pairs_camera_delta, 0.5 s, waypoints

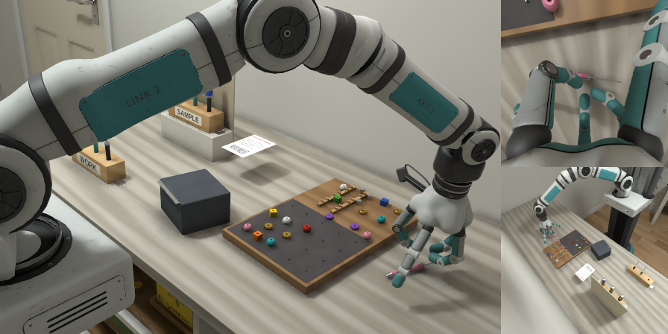R 321 160 986, -10 82 56, 92 28 -25, 20, tips 0 -18 133, 111 -36 131, 10 14 132, -10 15 133, -113 -36 129. Base. Camera 622, 3 -89 -46

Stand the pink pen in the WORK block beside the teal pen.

position x=+17 y=-6 z=+4 rotation rx=-3.0 ry=-32.3 rz=-22.7 grip=+1 thumb thumb_x=+0 thumb_y=+0 thumb_z=+0 index index_x=+3 index_y=-1 index_z=-3 middle middle_x=+0 middle_y=+0 middle_z=+0 ring ring_x=+0 ring_y=+0 ring_z=+0 little little_x=+0 little_y=+0 little_z=+0
